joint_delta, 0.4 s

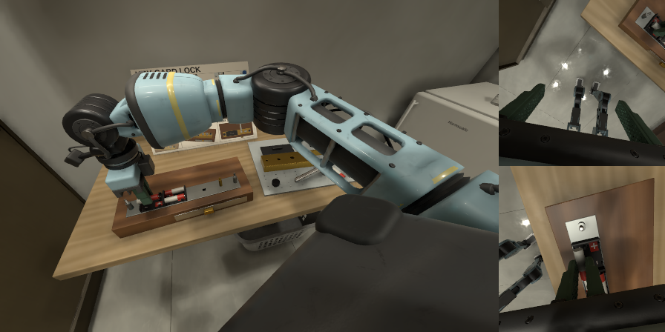R joints 129 13 -98 77 -81 86 -6, 570 -38 89, 0 0 -100, 93 -37 0, 13. L joints 153 39 -88 113 -58 100 -103, 404 154 283, 0 0 -100, 0 -100 0, 110. Torso joints 343. Base. Head -40 43. Camera 198 -54 449, 55 -47 -69, -65 -76 0

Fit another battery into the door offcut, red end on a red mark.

R488500478505494473503487 L499500499501499499500500 T501 B500500500
